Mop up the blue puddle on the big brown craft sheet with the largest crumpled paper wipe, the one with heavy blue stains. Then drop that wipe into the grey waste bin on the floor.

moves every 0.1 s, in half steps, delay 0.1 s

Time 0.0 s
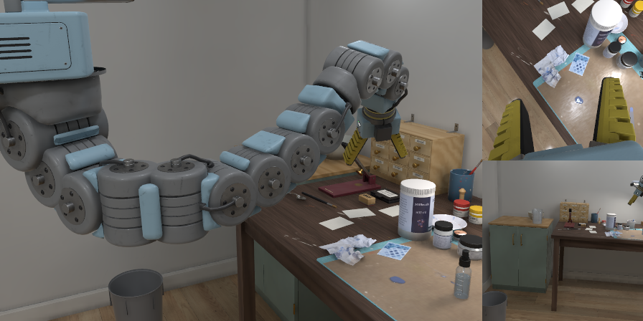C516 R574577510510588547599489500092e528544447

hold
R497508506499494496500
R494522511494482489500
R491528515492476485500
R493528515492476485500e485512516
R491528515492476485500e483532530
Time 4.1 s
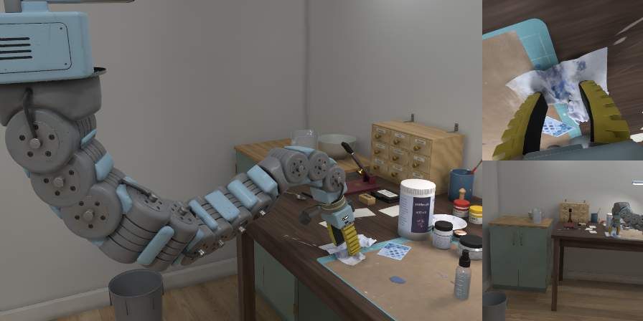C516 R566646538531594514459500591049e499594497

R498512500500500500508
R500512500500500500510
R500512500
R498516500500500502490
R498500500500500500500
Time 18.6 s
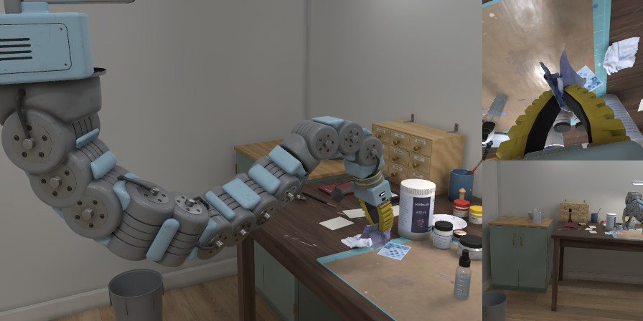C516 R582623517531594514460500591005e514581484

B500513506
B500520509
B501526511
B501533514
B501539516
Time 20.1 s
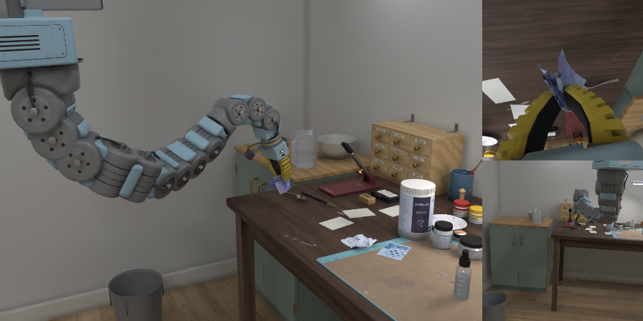C516 R527623623527594520441500580005e470581572

B517568530
B518567529
B519566528
B520563528
B521560527
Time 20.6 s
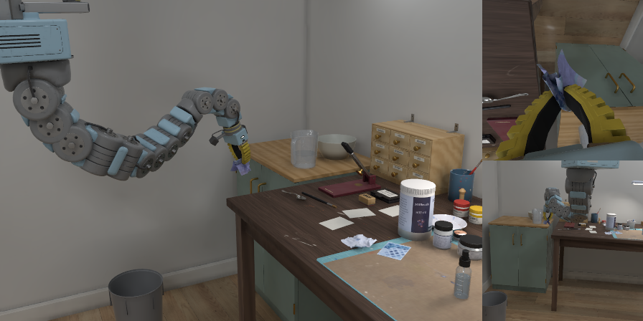C516 R492623681525594524431500572005e439581627

B521556526
B520552524
B519547522
B519543520
B517537518
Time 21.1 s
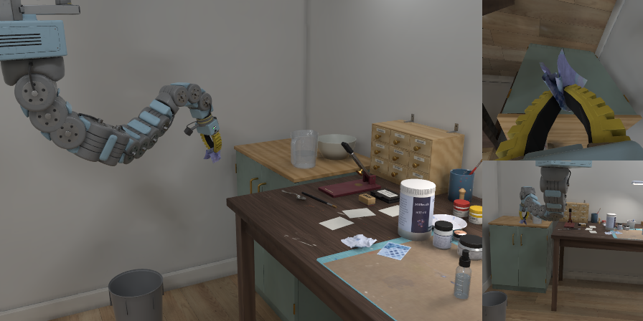C516 R468623718523594526425500566005e421581656

B515532515
B513526512
B511521510
B508515508
B505509505
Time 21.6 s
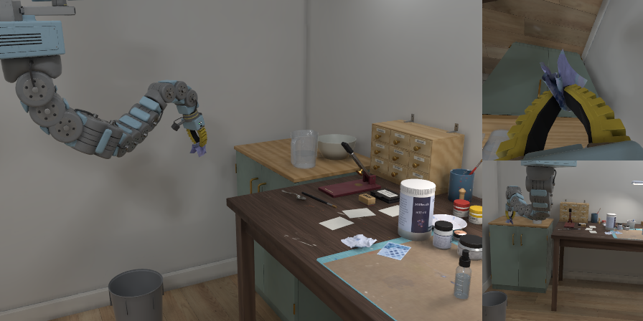C516 R452623741521594527422500562005e407581680

hold
hold
hold
hold
hold
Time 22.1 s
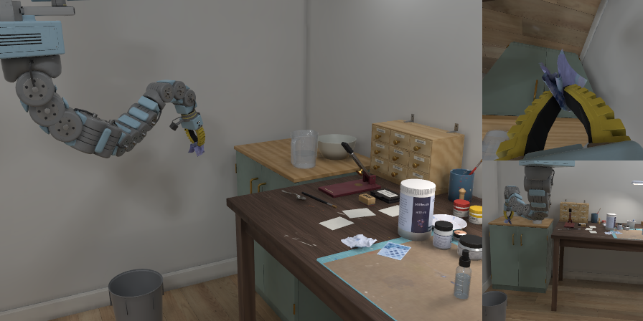C516 R451623742521594527422500562005e406581681

hold
hold
R487520496500498500500
R469544493500496500500
R451566490500492500500
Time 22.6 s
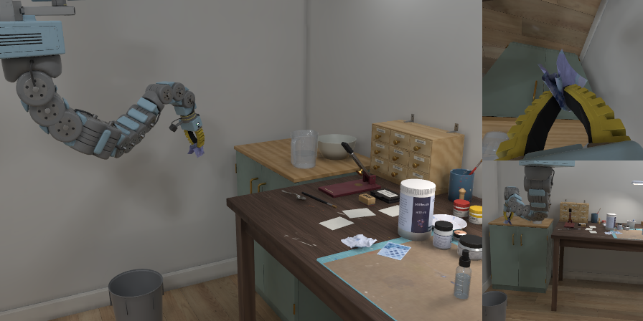C516 R450626741521594527421500561005e404582681

R447574489500490500500
R444582485500492500500
R440586484500492498500
R436588485500490498500
R438588486500490500500
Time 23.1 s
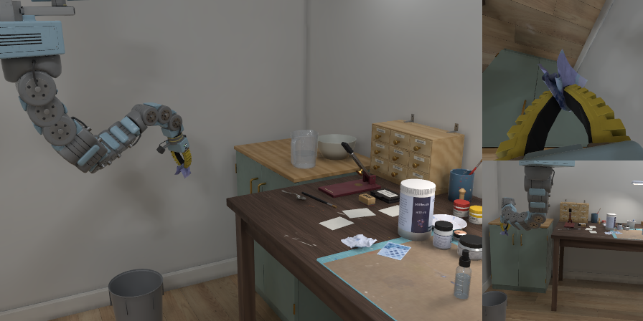C516 R434648738518594529416499554005e385598679

R441588486500490500500
R440588484500490500500
R438586484500490498500
R440588484500490498500e443560474
R439586486502490498500e450560471
